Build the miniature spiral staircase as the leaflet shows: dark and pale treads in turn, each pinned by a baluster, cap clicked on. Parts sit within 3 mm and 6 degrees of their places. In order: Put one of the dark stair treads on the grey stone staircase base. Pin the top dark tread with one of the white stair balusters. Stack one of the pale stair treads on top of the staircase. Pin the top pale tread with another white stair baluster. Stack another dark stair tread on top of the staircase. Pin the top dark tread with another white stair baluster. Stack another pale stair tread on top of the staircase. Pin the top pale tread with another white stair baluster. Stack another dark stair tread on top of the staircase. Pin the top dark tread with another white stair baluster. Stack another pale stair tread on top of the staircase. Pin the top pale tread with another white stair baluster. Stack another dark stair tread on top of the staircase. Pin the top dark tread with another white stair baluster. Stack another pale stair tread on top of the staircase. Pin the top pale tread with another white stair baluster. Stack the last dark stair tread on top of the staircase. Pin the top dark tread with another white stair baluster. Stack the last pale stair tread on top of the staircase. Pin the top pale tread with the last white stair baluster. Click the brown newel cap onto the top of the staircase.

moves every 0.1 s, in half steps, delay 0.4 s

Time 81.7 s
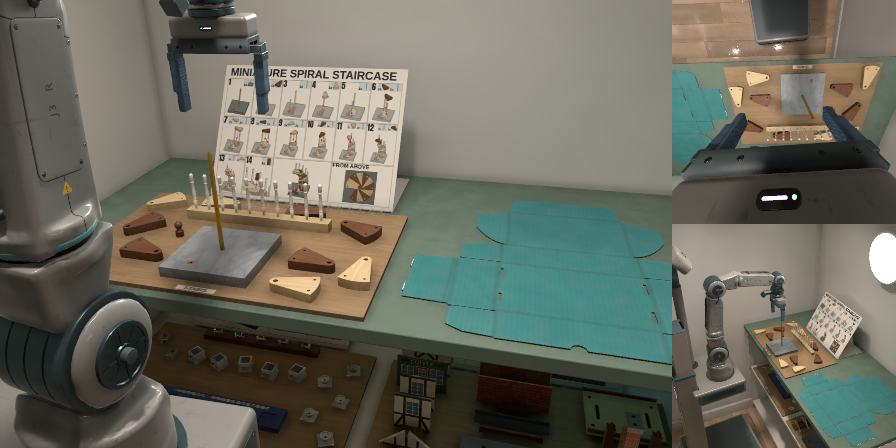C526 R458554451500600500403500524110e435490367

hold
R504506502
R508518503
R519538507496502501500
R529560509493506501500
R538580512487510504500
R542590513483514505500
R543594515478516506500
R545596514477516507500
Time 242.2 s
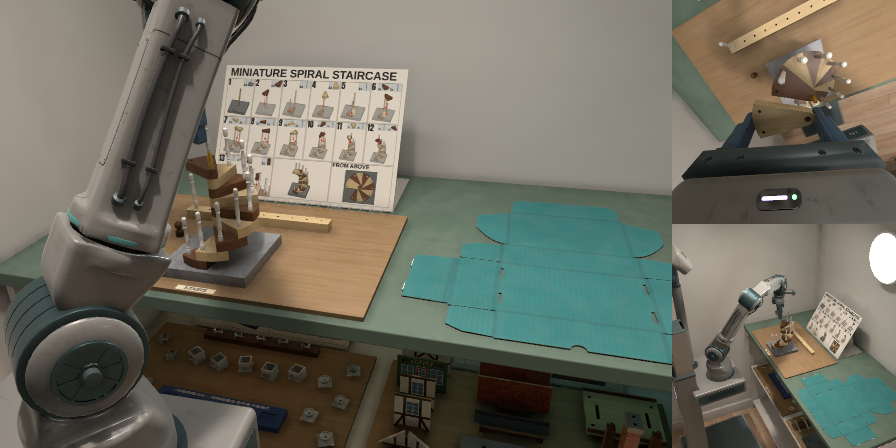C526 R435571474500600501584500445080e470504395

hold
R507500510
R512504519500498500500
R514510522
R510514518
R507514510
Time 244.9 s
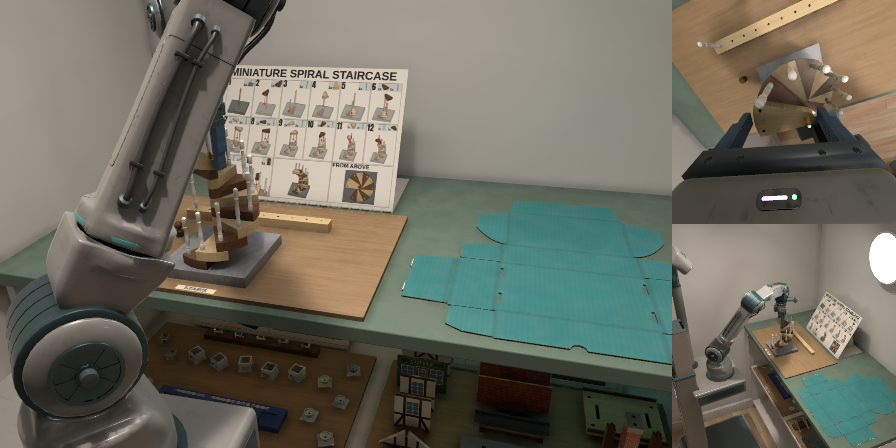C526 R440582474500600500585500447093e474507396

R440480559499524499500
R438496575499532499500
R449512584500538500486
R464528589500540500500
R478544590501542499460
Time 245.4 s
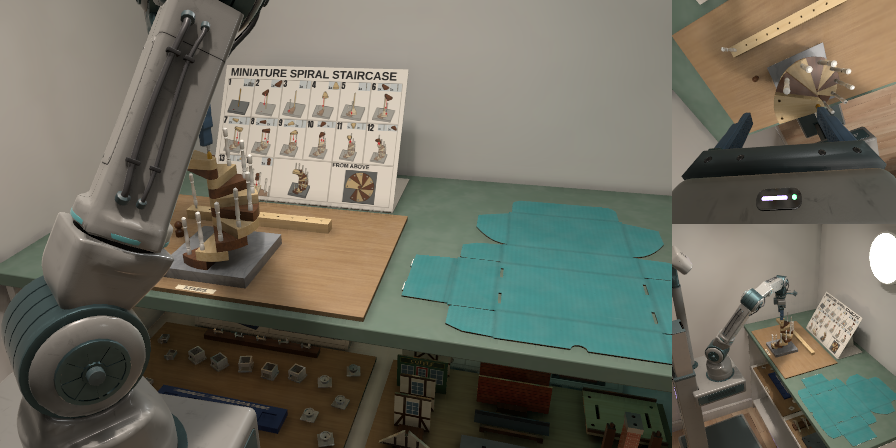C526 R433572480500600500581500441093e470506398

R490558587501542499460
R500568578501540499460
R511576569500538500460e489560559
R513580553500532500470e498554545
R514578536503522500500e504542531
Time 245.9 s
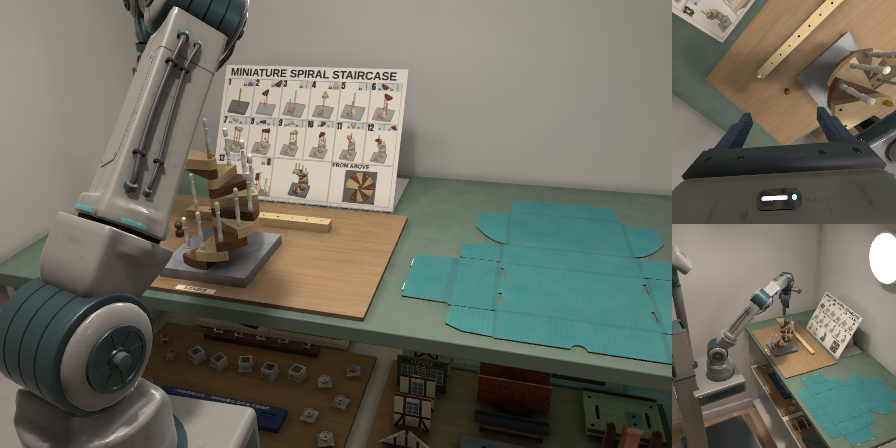C526 R423578502500600500556500417093e460516420

R507566520503512500500
R504552507
R501540501
R501530499
R500520500
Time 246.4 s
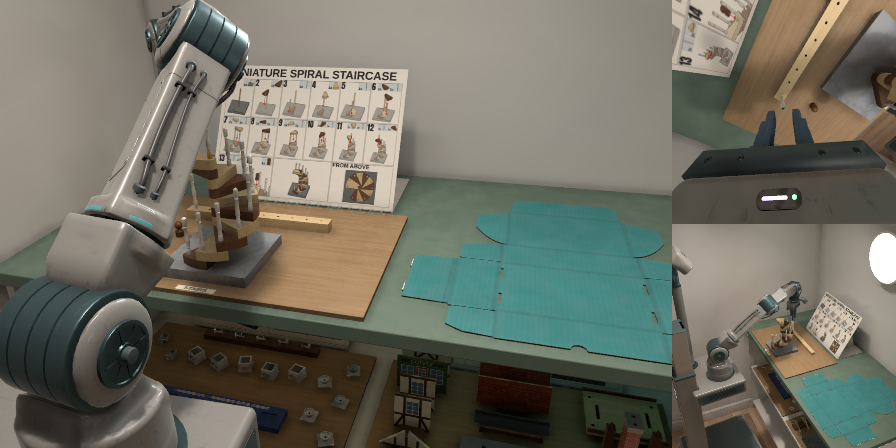C526 R426597516500600500532500405023e457530434

hold
hold
hold
R501500499500500500483
hold
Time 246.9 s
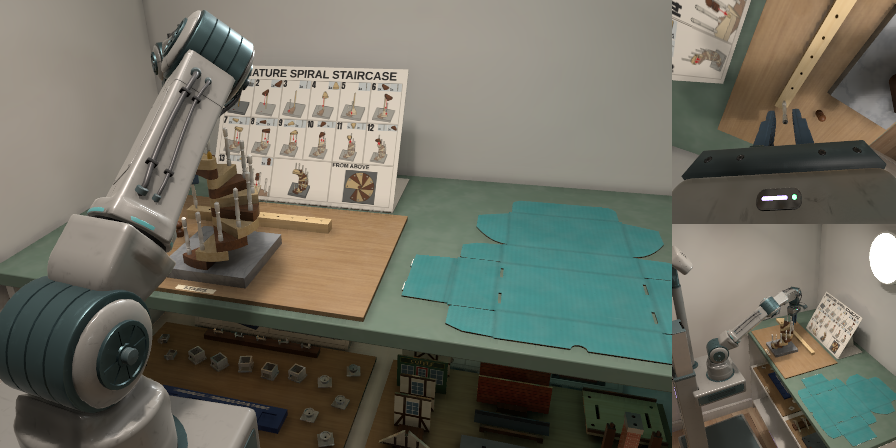C526 R426605517500600500531500405023e458533436

R500500500
hold
R500494500
R500486500500500500497
R500476500
R500468500
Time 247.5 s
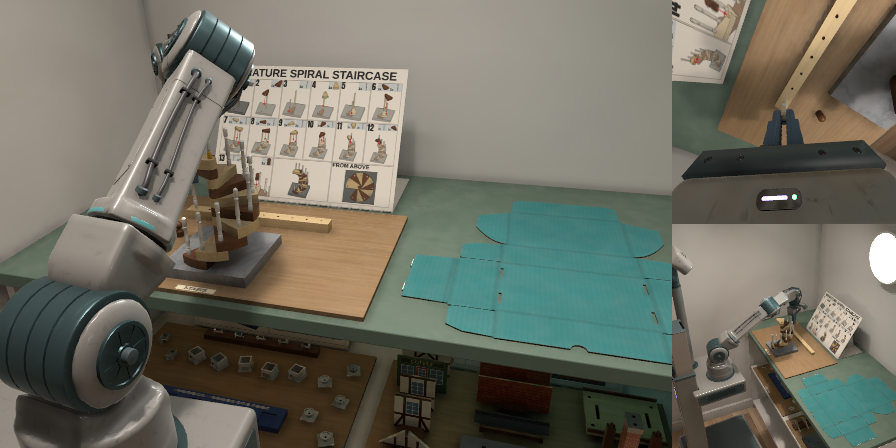C526 R426605516500600500531500405006e458533436

R502454493500502500506
R505438482500504500500
R510422469500510500500
R513412461500518500500
R516406456500522500500
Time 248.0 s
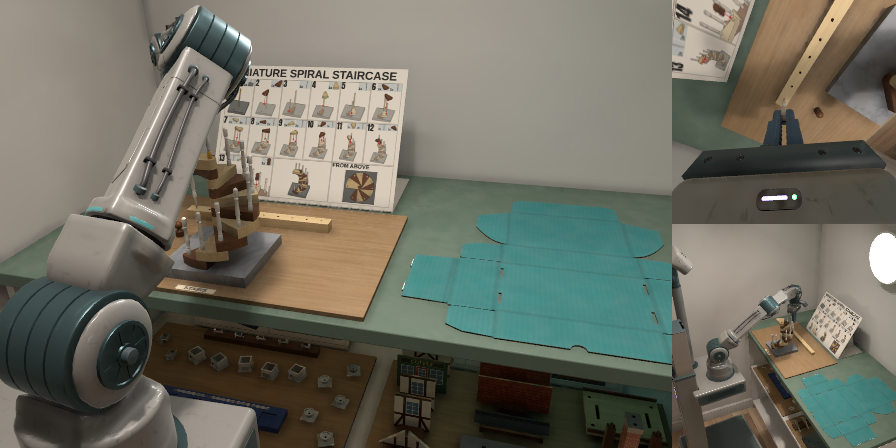C526 R426601516500600500531500405006e457532436

R517406450500524500500e508448447
R518408443497524500500
R520412439497524500500
R522416435499524501500
R522420429500526500500
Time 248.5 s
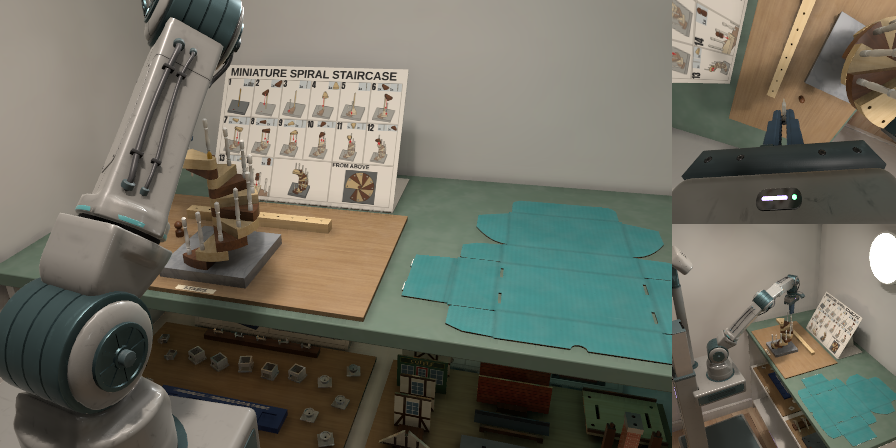C526 R429579507500600501518501402006e457521426

R525432426500522500500
R522448426500516500500
R520472439499512501500
R515500457
R508522476
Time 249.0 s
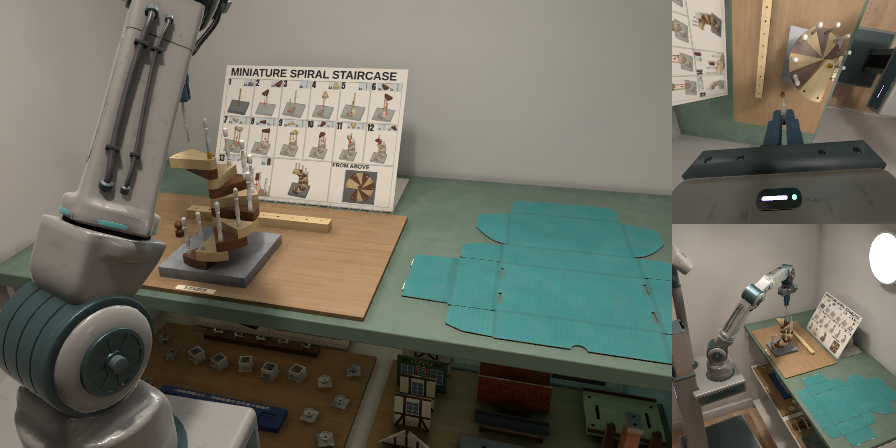C526 R433559492500600501498501400006e458507408

R505530490
R500522497
hold
hold
R500500500
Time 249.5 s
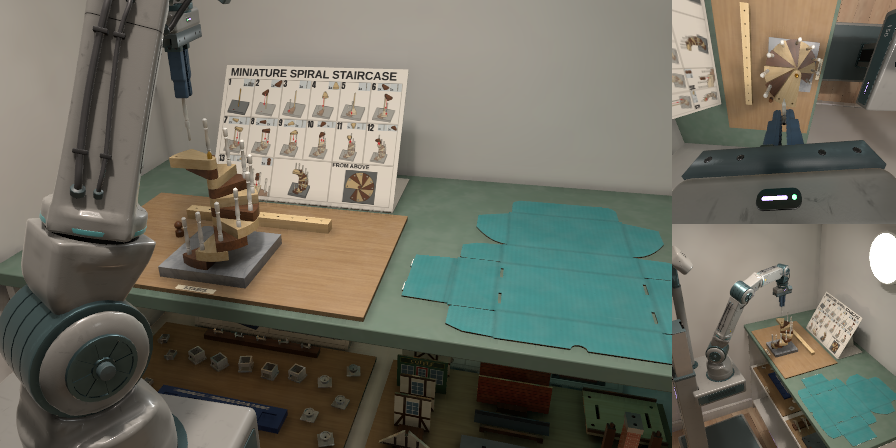C526 R437555478500600500489500401006e456499393

hold
R498500504
R495500512499500499500
R495504518
R493508519499500499500
R495510512499500499500
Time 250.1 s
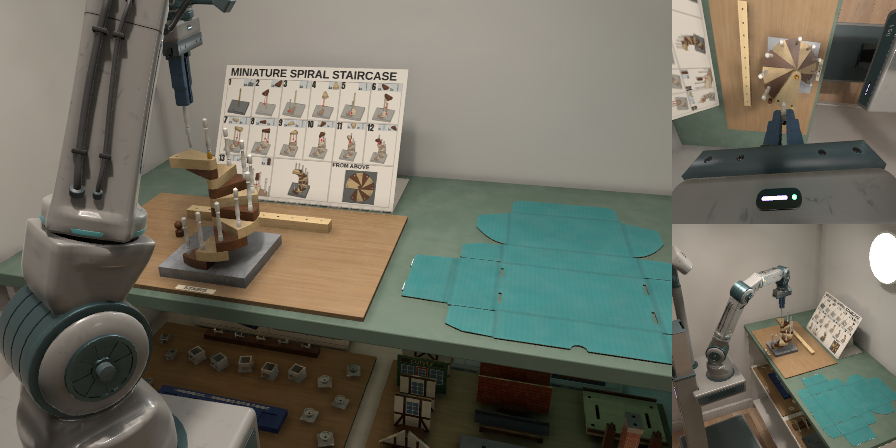C526 R437557478500600500489500401006e456498393

R497508506
R500508500
R501508499
R500508500
R500506500
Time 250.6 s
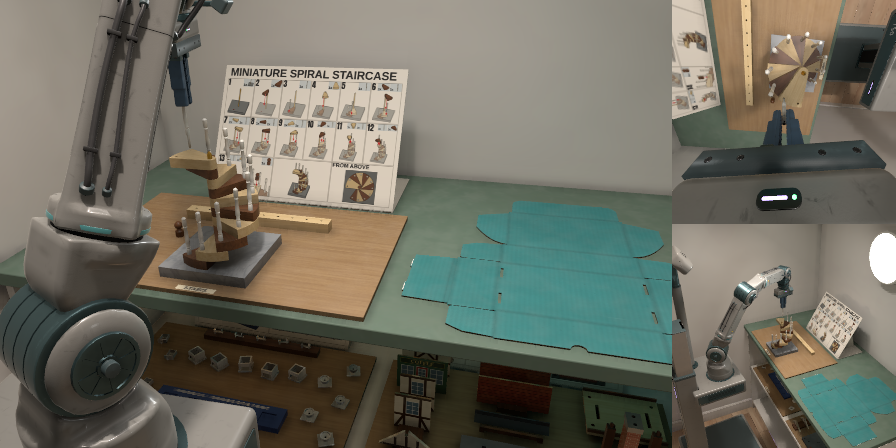C526 R436559482501600499489499401006e456501398

R500504500
hold
hold
R500506500
R500512500
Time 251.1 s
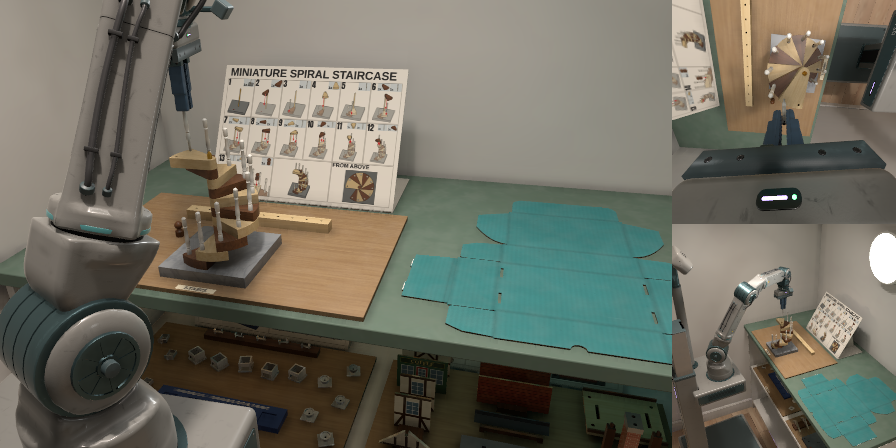C526 R436561482501600499489499401006e457501398

R501516499
R501514499
R500512500
R500510500
R501508499501500501500
R503504497503500503500
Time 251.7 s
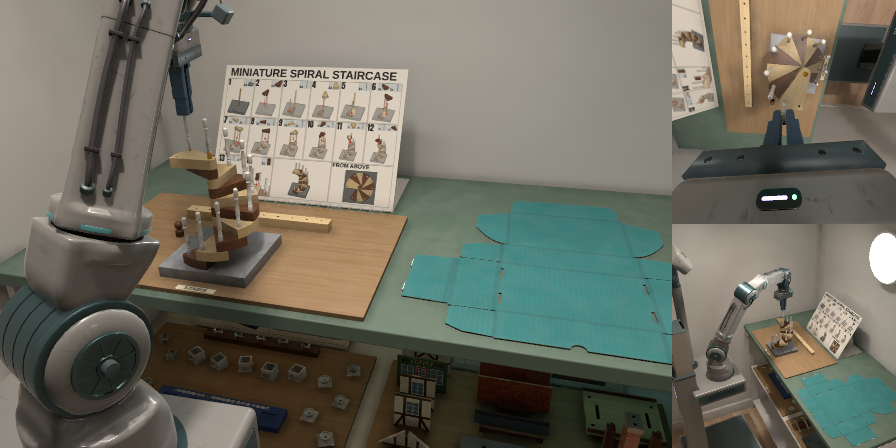C526 R436563482501600499489499401006e457501398

R503502497
hold
hold
hold
hold
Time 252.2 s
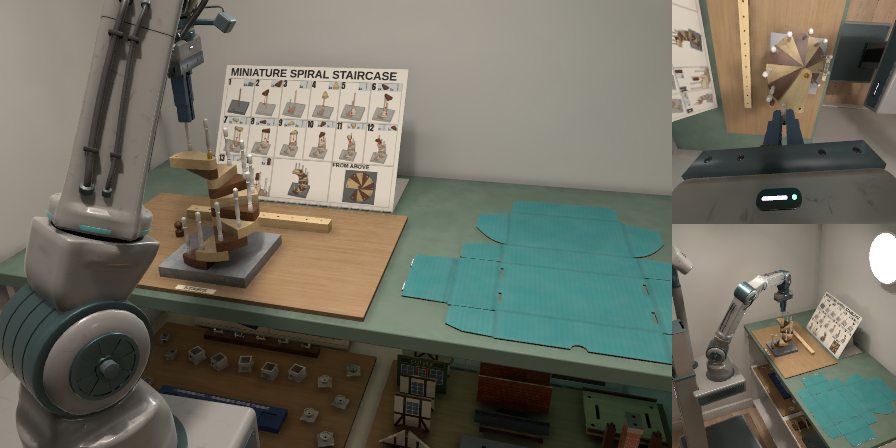C526 R436565482500600500489500401006e457501397

hold
hold
hold
hold
R499500499500500500510
R499500499500500500508
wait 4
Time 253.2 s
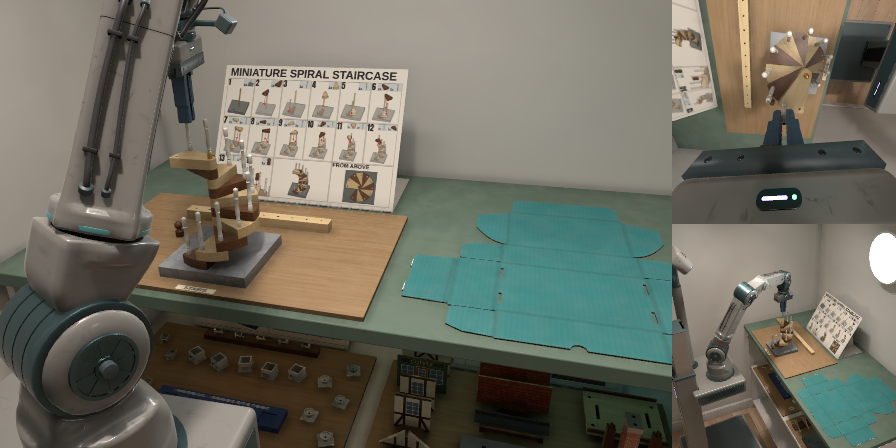C526 R436565482499600500489500401016e457501397

R500500500500500500509
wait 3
R500492500
R501480499
R497464503
R491452508
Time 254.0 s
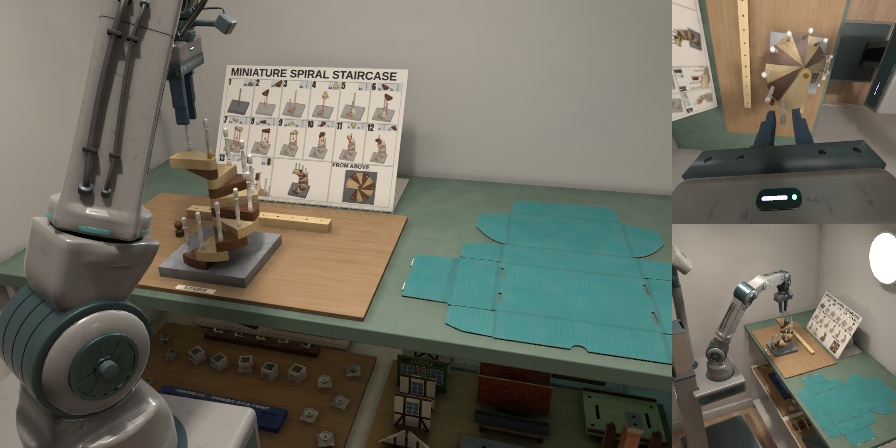C526 R436565482499600500489500401023e457501397

R479462516500498497500
R466488525500498494500
R459528532499496490500e495524551
R460564536498492486500
R464592532498488483500
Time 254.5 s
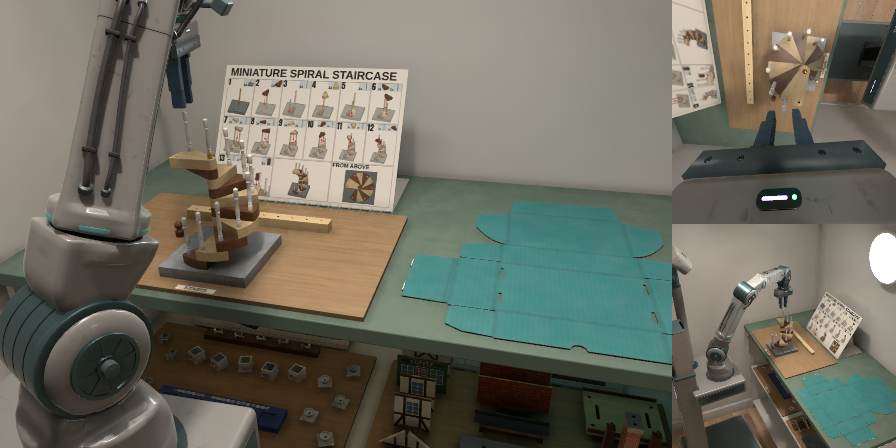C526 R435557483499600500489500401023e456500397

R469602525501488480500
R475608520501488480508
R484610518501488480500
R488612514501488480515
R491610511502488479500
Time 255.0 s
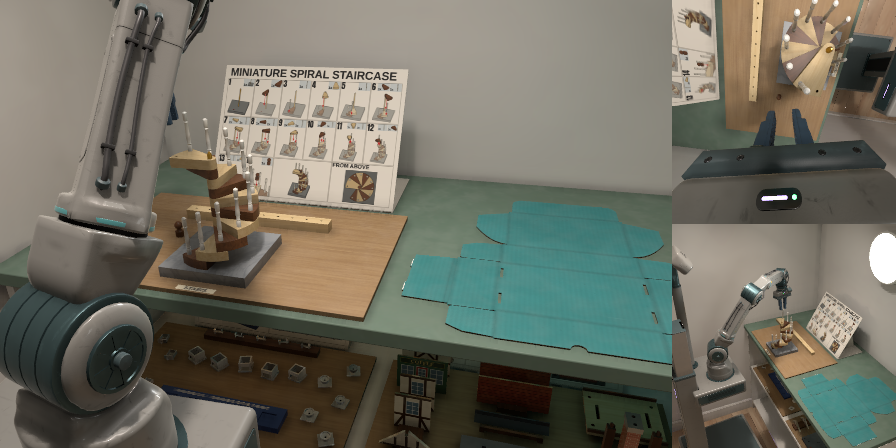C526 R426570491511599499496500400023e454506410

R493606507502488482500e485536546
R497598506501490486500
R500580503500494492500
R500556500502498496500
R499532499501500499503
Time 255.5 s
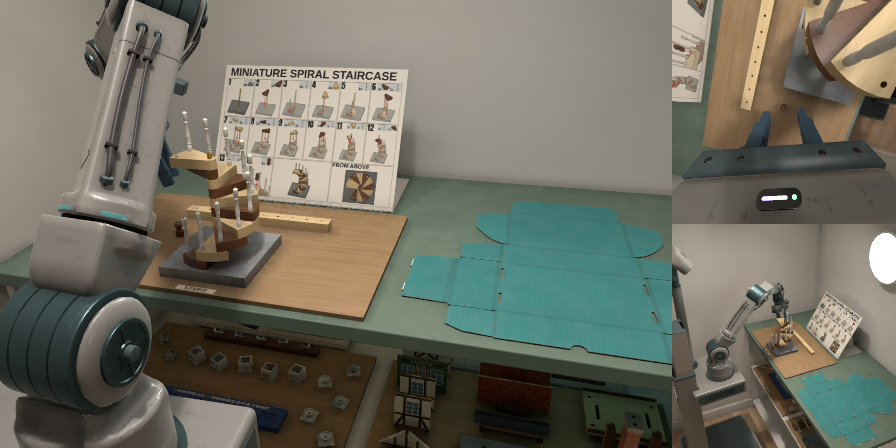C526 R422599495529596502506500400038e448514422

hold
R500502500
hold
hold
hold
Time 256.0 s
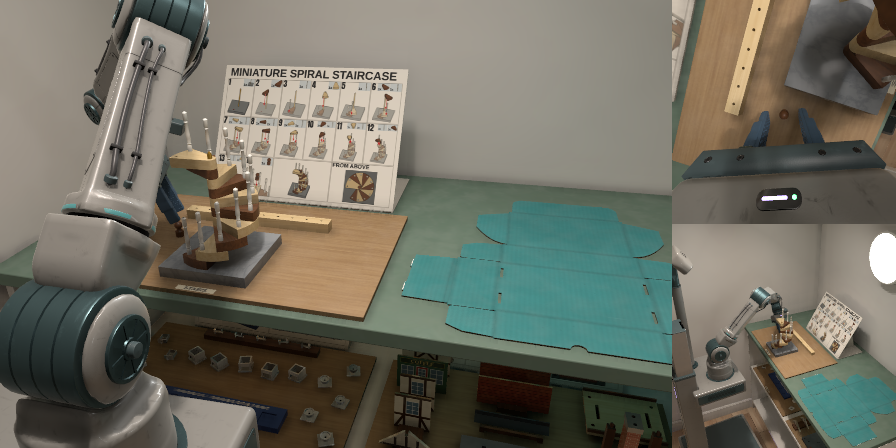C526 R422615495534594503509500400041e446521429

hold
R501510501
R501522501
R501532501
R500534500
R500528500
R501520499
R501512499
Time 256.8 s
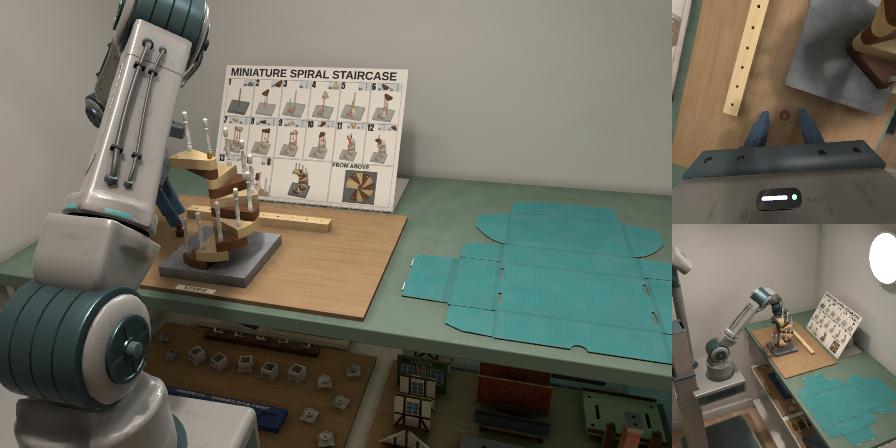C526 R422616496534594503509500400041e446522430

R500508500
hold
R500502500
R499500499500500500460
hold
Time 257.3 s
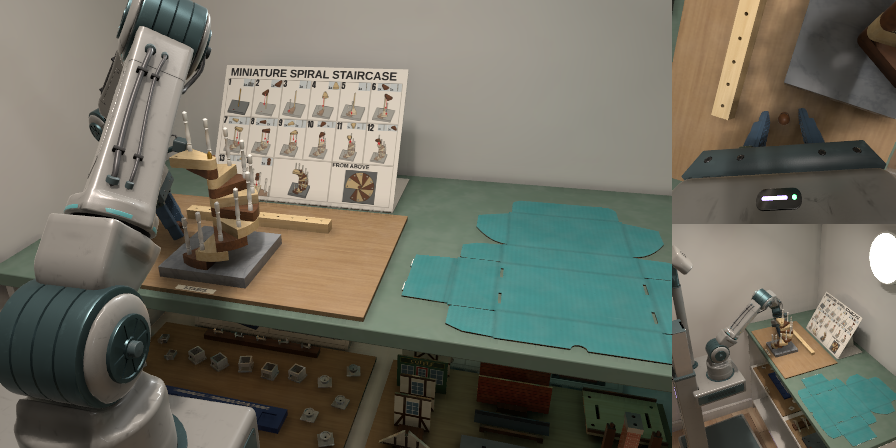C526 R422623496534594503509500400041e446524433

R500500500
hold
R501498499
R500488500
R500472500
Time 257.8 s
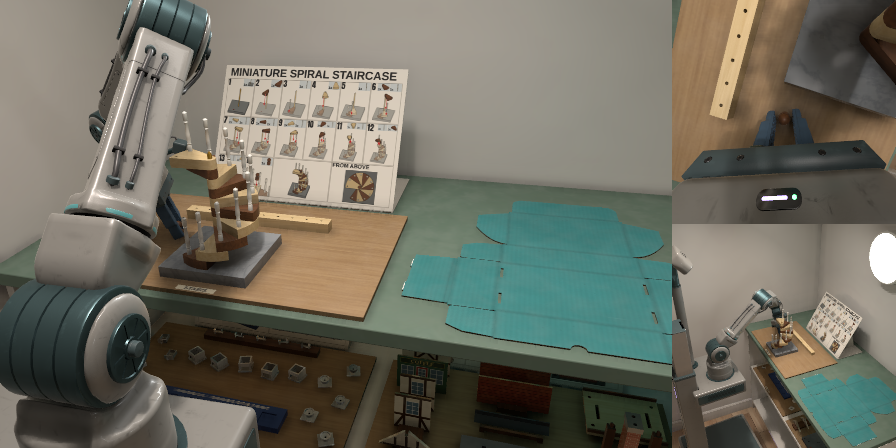C526 R422624496534594503509500400014e446525433

R500448497
R500426494e506470471
R498408489500498500500e508462461
R497400481
R498396474500498500500
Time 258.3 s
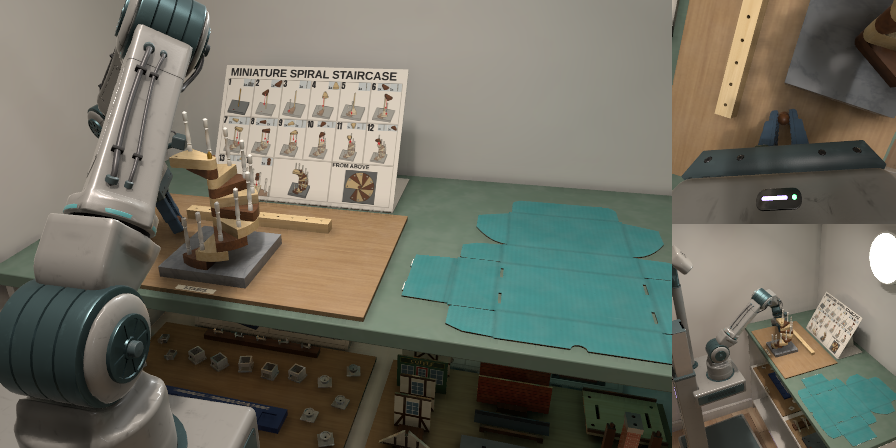C526 R422620496534594503510500400014e446524432

R500398467500498500500
R503400462
R506404456500498500500
R515408448500496500500
R527416443
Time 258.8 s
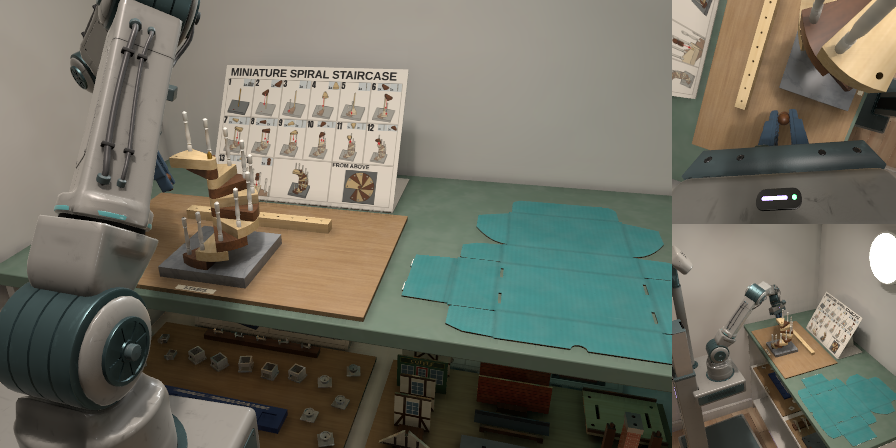C526 R421596491534594504511501401014e447513421

R543432443497498500500
R557454446
R569482460500498500500e501474429
R571502471
R556514484
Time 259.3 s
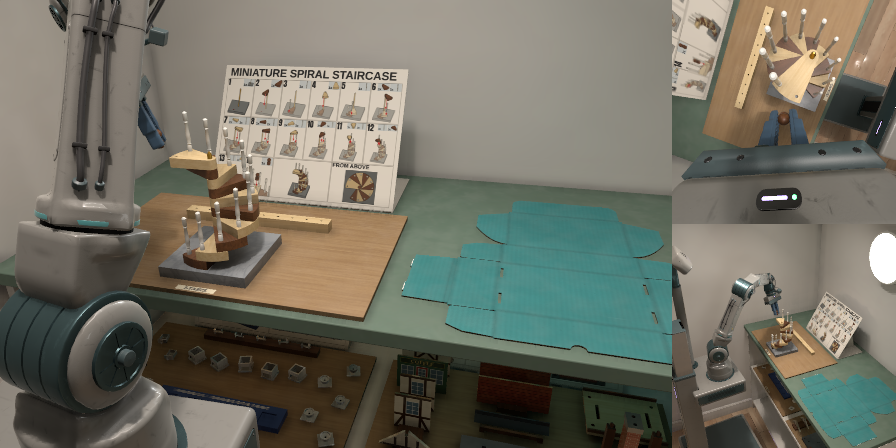C526 R425572478534594505514501401014e445500402

R534514493
R517508498
hold
hold
hold
